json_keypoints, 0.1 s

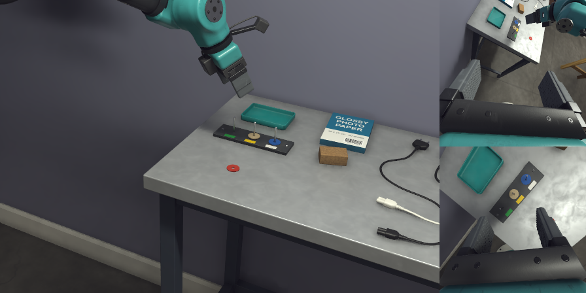R 803 67 156, 45 16 -88, 33 -94 0, 70. L 507 351 321, 72 -46 -52, -34 -89 31, 94. Camera 658 -1006 608, 9 86 -49, 100 -8 4
{"right": {"points": [749.4, 48.2, 261.1, 788.2, 109.5, 155.5, 818.3, 24.9, 155.6]}, "left": {"points": [420.2, 405.8, 382.9, 487.7, 300.3, 338.5, 526.2, 401.6, 302.9]}}

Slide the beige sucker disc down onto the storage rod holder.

{"right": {"points": [745.0, 46.9, 264.6, 783.3, 108.2, 158.9, 813.5, 23.6, 158.8]}, "left": {"points": [420.3, 405.7, 382.9, 487.8, 300.3, 338.4, 526.2, 401.6, 302.8]}}
